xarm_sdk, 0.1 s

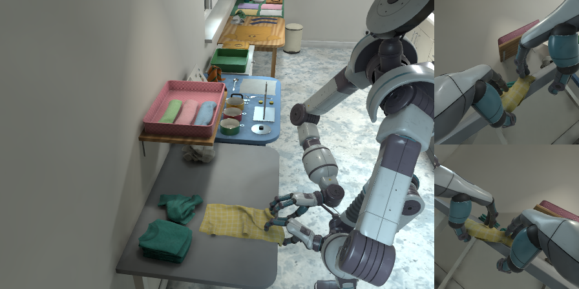R 375 98 744, 73 24 -64, 61 21 77, 69, tips 21 14 153, 30 103 155, 6 103 154. L 394 201 736, 73 -23 -64, -61 20 -77, 63, tips 21 -17 153, 30 -101 155, 6 -100 154. Base. Camera 456 1285 1892, 13 -82 -56, -99 -15 -1
right.set_servo_cartesian([375.0, 98.0, 743.9, 130.0, 0.5, 108.3])
right.set_gripper_position(492)
right.move_thumb(21.0, 13.5, 153.3)
right.move_index(29.8, 102.7, 154.7)
right.move_middle(5.6, 103.0, 154.2)
left.set_servo_cartesian([393.6, 201.1, 736.1, -129.8, 0.3, -107.4])
left.set_gripper_position(451)
left.move_thumb(21.3, -16.7, 153.0)
left.move_index(29.9, -100.6, 154.8)
left.move_middle(5.7, -99.8, 154.3)
base.move(0.0, 0.0, 0.0)

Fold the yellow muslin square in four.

right.set_servo_cartesian([375.0, 98.0, 743.8, 130.1, 0.5, 108.4])
right.set_gripper_position(495)
right.move_thumb(21.2, 13.7, 153.3)
right.move_index(29.7, 102.4, 154.7)
right.move_middle(5.7, 102.6, 154.2)
left.set_servo_cartesian([390.4, 201.1, 743.1, -129.8, 0.3, -107.5])
left.set_gripper_position(403)
left.move_thumb(21.3, -19.4, 153.0)
left.move_index(29.9, -96.9, 154.8)
left.move_middle(5.7, -96.5, 154.3)
base.move(-0.1, 0.0, 0.0)
